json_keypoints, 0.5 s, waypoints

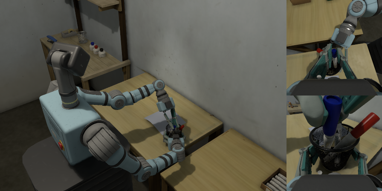R 552 -23 42, 55 76 -34, 81 -59 0, 86. L 527 -46 146, -3 -62 -79, -99 14 -7, 14. Camera -245 -869 1139, 47 67 -58, 80 -59 -3
{"right": {"points": [485.4, -114.2, 83.1, 508.7, 8.3, 42.1, 594.7, -54.0, 42.4]}, "left": {"points": [530.7, 27.8, 239.8, 510.4, -44.1, 144.3, 543.8, -48.7, 146.7]}}

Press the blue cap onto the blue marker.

{"right": {"points": [485.4, -114.0, 81.5, 512.9, 5.5, 40.3, 590.8, -51.5, 40.1]}, "left": {"points": [533.6, 38.1, 221.9, 519.9, -34.6, 126.8, 539.7, -37.3, 128.2]}}
